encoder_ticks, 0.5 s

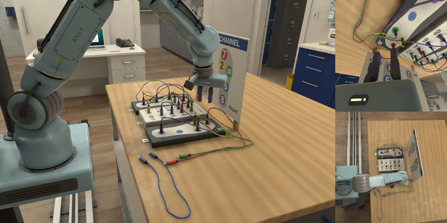R joints 24 32 30 102 -29 53 -54, 572 -6 167, 7 9 -99, -77 63 0, 23. Torso joints 516. Base. Camera 204 -741 480, 29 87 -41, 95 -32 0
2319,2412,2386,3212,1723,2656,1438,23,516,0,0,2048

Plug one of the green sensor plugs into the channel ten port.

2232,2435,2256,3211,1621,2789,1576,23,516,0,0,2048
